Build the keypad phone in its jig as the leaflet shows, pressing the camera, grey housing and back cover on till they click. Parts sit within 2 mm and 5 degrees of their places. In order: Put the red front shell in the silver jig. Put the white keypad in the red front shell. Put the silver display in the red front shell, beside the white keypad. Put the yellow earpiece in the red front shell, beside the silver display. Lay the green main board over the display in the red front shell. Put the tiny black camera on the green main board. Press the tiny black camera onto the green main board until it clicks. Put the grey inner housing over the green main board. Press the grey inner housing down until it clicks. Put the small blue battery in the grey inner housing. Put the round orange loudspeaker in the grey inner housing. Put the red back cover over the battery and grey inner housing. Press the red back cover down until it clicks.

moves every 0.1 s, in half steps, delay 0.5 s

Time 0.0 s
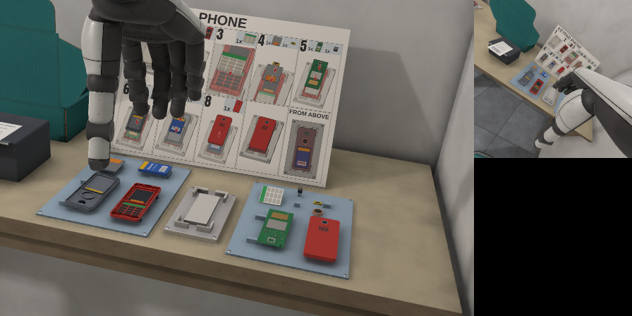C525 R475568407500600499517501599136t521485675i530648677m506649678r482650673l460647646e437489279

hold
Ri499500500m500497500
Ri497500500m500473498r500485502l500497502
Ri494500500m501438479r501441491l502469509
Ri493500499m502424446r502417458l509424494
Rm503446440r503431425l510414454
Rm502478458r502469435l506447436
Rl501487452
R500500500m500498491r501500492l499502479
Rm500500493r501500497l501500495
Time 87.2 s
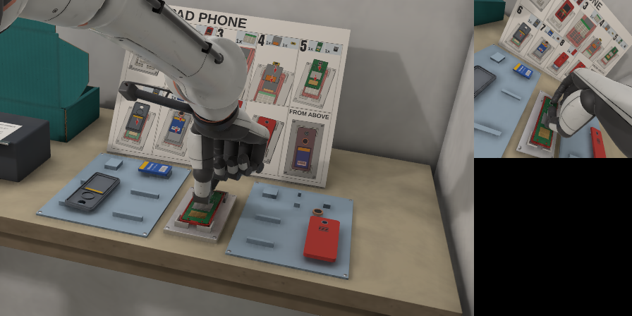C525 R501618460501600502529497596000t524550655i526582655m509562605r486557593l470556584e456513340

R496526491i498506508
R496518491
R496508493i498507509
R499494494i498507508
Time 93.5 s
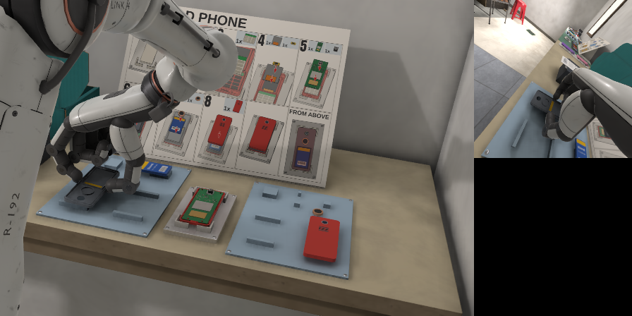C525 R453618461489599503403488522024t523534655i524596657m509562597r486557587l470557578e463521365

R505484497500508500500
R513468496500516500500
R527450491499536503500
R535446490499554503500
R537460489499566503500
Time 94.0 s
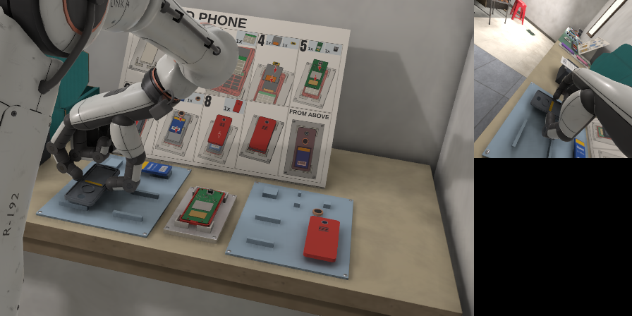C525 R453617461489599503403488522025t523534655i524596657m509563594r486559584l469558576e463521365

R535480490499572503500
R533494490498574501500
R531496491498576501500
R531498491500572500500
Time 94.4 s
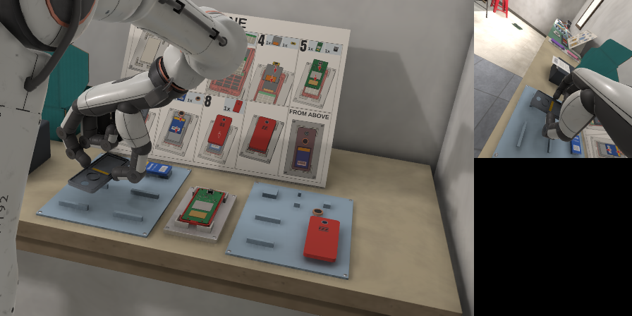C525 R458609460488599505412487546025t523534655i524596657m509563594r486559584l469558576e461517355

R529498490500566500500
R523498493500558500500
R520498495499548498500
R518500496499542498500
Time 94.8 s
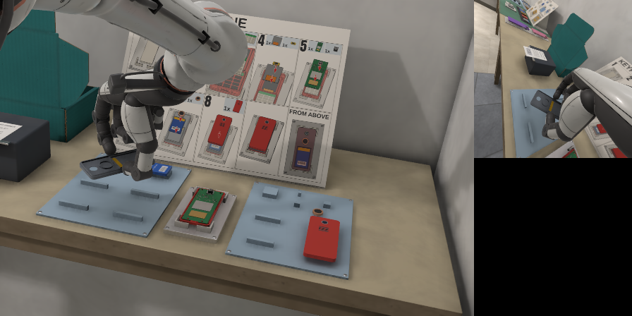C525 R466606458489599508451488586025t523534655i524596657m509563594r486559584l469558576e455513338

R515500495499540498500
R513498496499536498500
R514498497499534498500
R514498497499534498500
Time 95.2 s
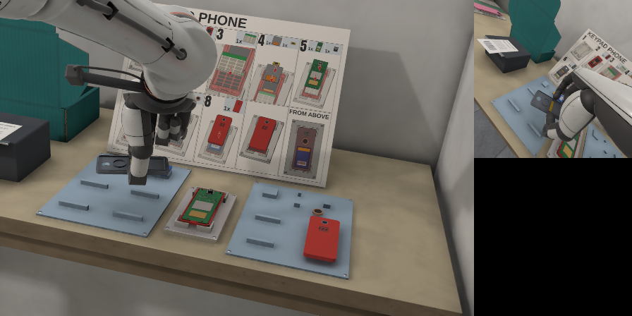C525 R472606457492599511493489599025t523534655i524596657m509563594r486559584l469558576e450512326

R514500497497534499500
R514500497497532499500
R516500497497534499500
R516500497497536499500
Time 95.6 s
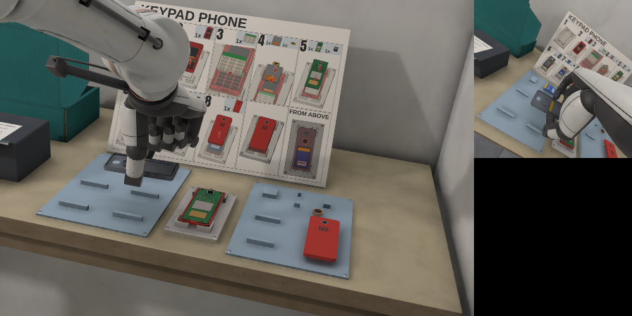C525 R475606456495599512521490597025t523534655i524596657m509563594r486559584l469558576e449512322

R516500497499536498500
R519500497497542499500
R525500497498556501500
R530498497498566501500
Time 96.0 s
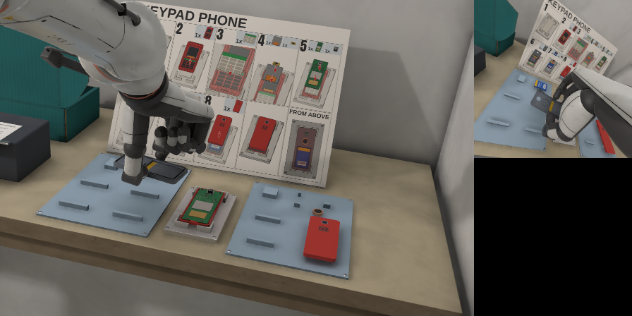C525 R478606455497599511545491589025t523534655i524596657m509563594r486559584l469558576e449512321

R530498494496570500500
R531500496494574501500
R534506497494574501500
R536514496496572500500
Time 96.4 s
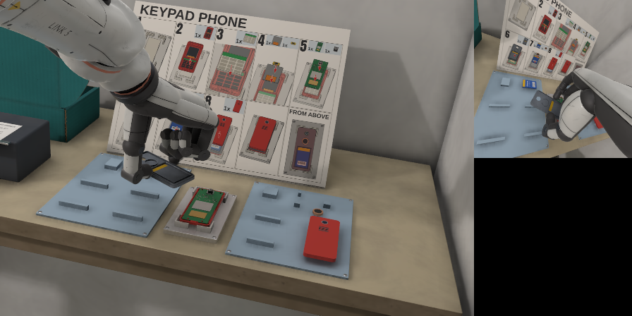C525 R483606455499599511573493568025t523534655i524596657m509563594r486559584l469558576e450512324

R537534493496564500500t501504499i500496499r500501499
R534546492496550502500
R527544496496532502500
R518530496497516499500
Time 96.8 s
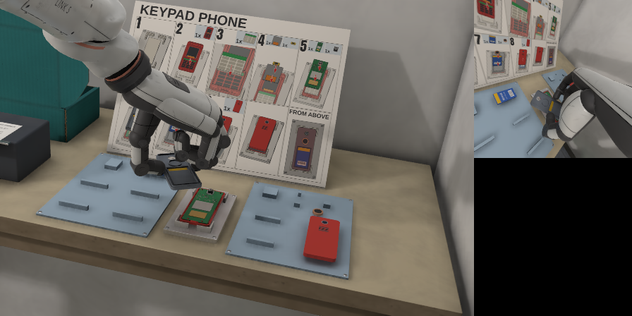C525 R490606453503600508598496520025t523534655i524596657m509563594r486559584l469558576e451512338

R509516496497506499500
R503508496
hold
hold
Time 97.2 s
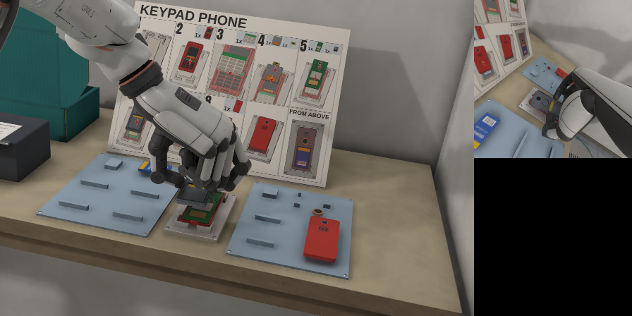C525 R497614452504600505598497482025t524534655i524596657m509563594r486560584l469558576e452516353

hold
hold
hold
R501502497505500497500
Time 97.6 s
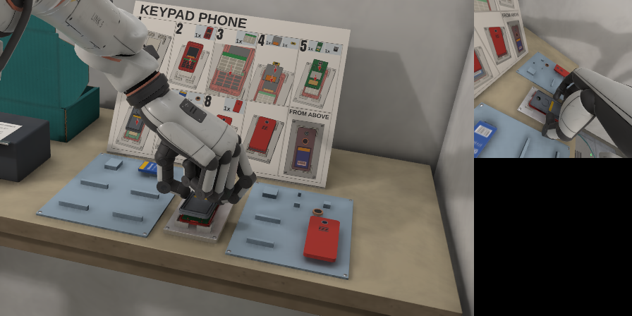C525 R498617452504600504598497480025t524534655i524596657m509563594r486560584l469558576e453516355

R501506497508498498500
R501508497506498499500
R501506497
hold
R500500500
hold
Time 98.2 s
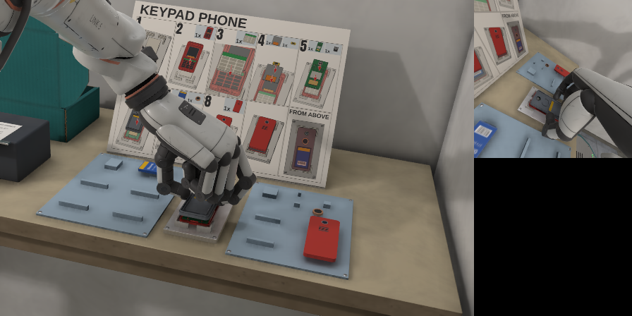C525 R498618452505600507598496480025t524534655i524596657m509563594r486560584l469558576e453516354

hold
hold
Rt500502499i500498499
Rt499500500i500499500
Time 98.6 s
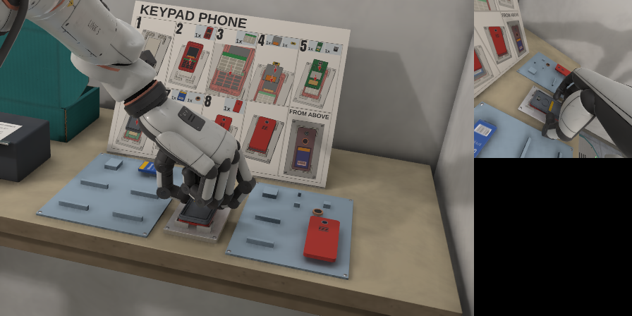C525 R498619452505600508598496481025t524534655i524596657m509563594r486560584l469558576e453516353

Rt500499500i500501500
Rt500498500i500502500
Rt500497500i500503500
Rt500497501i500504500m500500502r500499502l500499501
Rt500499500m500499506r500499503l501498504
Rt500501500m500499508r500501505l501498504
R501494497m500499507r500501505l501498504
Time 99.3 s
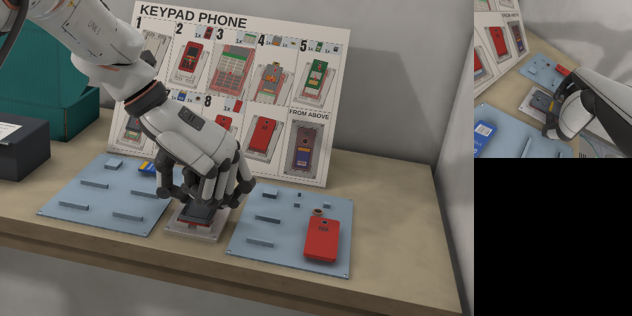C525 R498619452505600508598496481026t524533655i524597657m509563594r486560584l469558576e453516353

R501488497m500500505r500500503l501499504
R501484497t500501500r500500503
R499488498r500499502l500500502
R500492500r500499502l500500502
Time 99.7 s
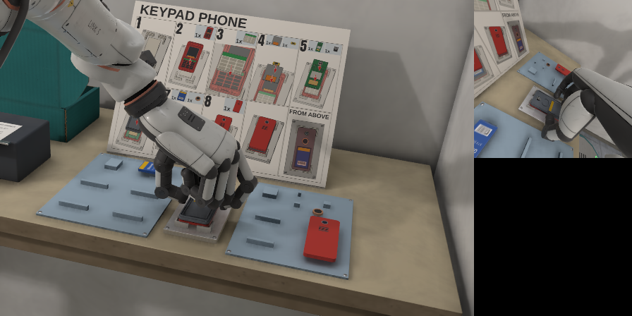C525 R498619452505600508598496481029t524531655i524601657m509562600r486559587l470556579e453516354

hold
Rr500499502
hold
Rr500499501
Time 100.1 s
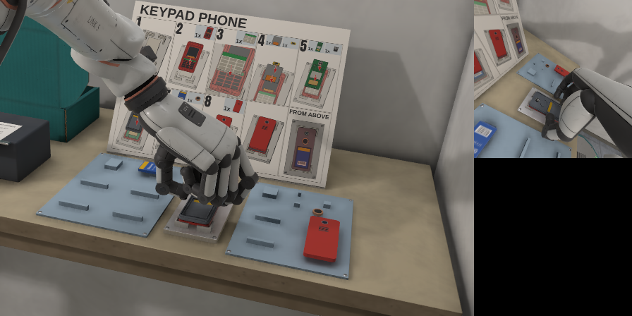C525 R498617452505600508598496480028t524532655i524601657m509562605r486559591l470555583e453515352

Rt500507500i500495500
Ri501491500
Ri500494500
Rt501503500i501495500
hold
Rt500502500
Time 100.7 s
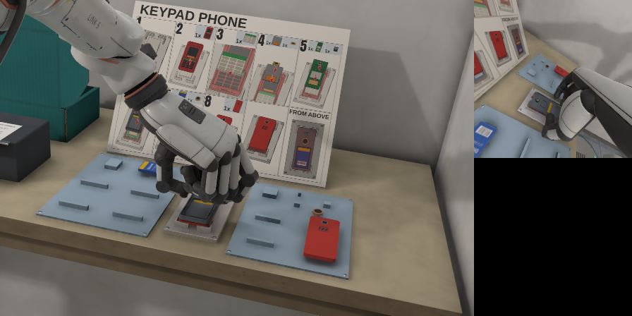C525 R498616452505600508598496481028t524532655i524601657m509562605r486557594l470555584e453516353

Rt500498499i500499499l500501500
Rt500500499i500497499m500500498r500500498l500501498
R501498497498500501500t500501500i499500500m500500501r499500500l501500500
R502498499493500504500l501500501
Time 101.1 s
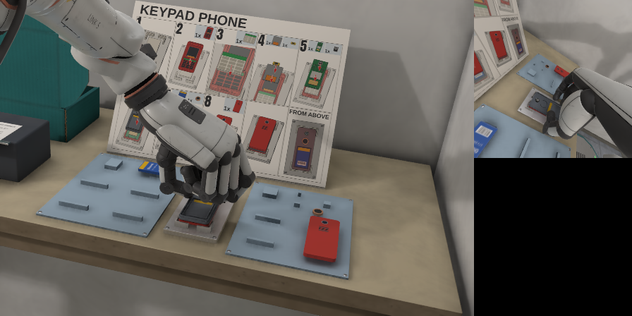C525 R498616452505600508598496481016t524539655i525593657m509562605r486557594l470555584e453516353

R502500499491500504500r500500501
R503500501491500504500t500501500
R502498499493500504500
R502498499495500503500
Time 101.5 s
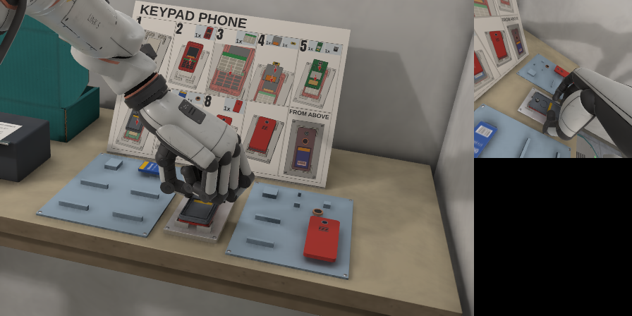C525 R498616452505600508598496481015t524540654i525590656m509562604r486557593l469556583e453516353

hold
hold
hold
R499504498
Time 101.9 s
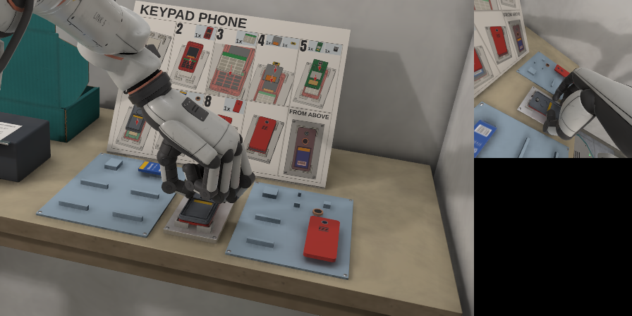C525 R498616452502600501598498481014t524541655i524591657m509562606r486557594l470556585e453517356

R499510498
R499516498
R499518498
R499526498
